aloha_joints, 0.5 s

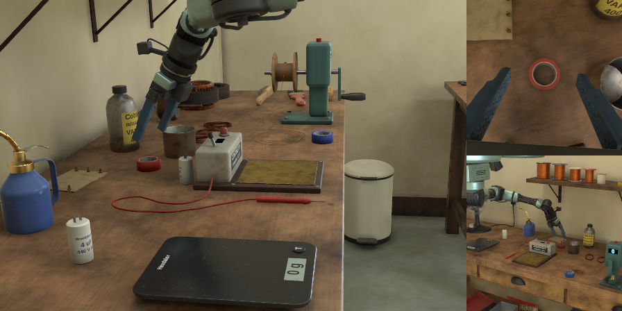R joints -21 85 102 90 -58 -61 118, 596 -217 87, 48 -14 -87, -29 -96 0, 80. Torso joints 656. Camera 202 898 371, 19 -94 -28, -98 -18 -4
[-0.372, 1.488, 1.787, 1.563, -1.020, -1.067, 2.060, 1.00, 0.656]

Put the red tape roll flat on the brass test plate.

[-0.306, 1.386, 1.857, 1.407, -0.950, -0.959, 2.069, 1.00, 0.657]
